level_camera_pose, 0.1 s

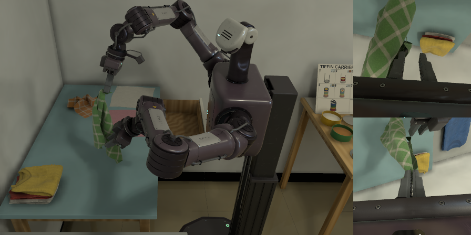R -229 595 1026, -28 93 -23, -2 -24 -97, 2. L -222 786 957, -68 69 25, -15 20 -97, 25. Base. Camera 1868, 2 57 82, 100 -4 0
R443649506472593477498476403002 L444696489432569525485520403025 B500500500

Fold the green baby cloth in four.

R443649506472593477498476403000 L441699491432569525485520403025
